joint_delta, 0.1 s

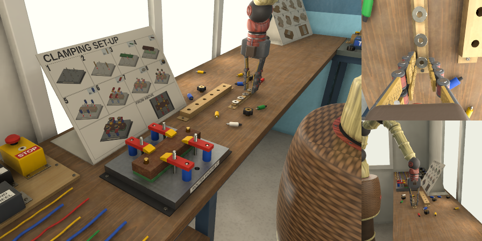R joints 34 22 37 87 0 34 -130, 501 -322 33, 0 -1 -100, 99 10 0, 22. Torso joints 263. Base. Camera 7 630 460, 59 -65 -49, -75 -67 -1

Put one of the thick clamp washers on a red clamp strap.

R498481494511500514501490 B500500500
